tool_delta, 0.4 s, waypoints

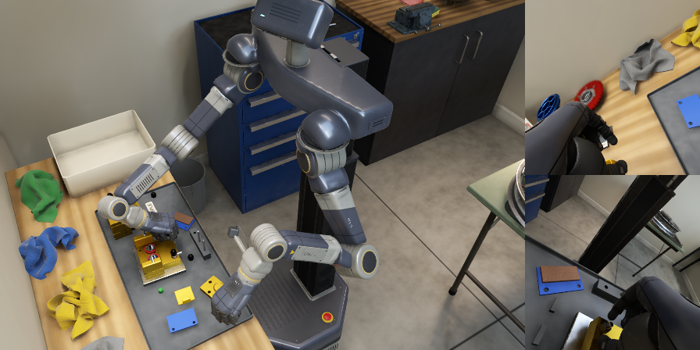R -300 1206 932, 6 100 2, 95 -7 31, 11, tips 15 28 124, 15 66 125, 6 43 74, -10 40 66, -21 39 59. L -83 1076 595, 0 100 0, 78 0 63, 12, tips 15 -28 124, 15 -66 126, 6 -43 74, -10 -40 66, -22 -39 60. Base. Camera 1272, 0 71 71, 100 0 0

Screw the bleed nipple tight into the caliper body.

R500500501500500502494t500504500i500495500m500500500r500500499l500500500 L500500500500500500499t500501500i500500500m500500500r500500500l500500500 B500500500
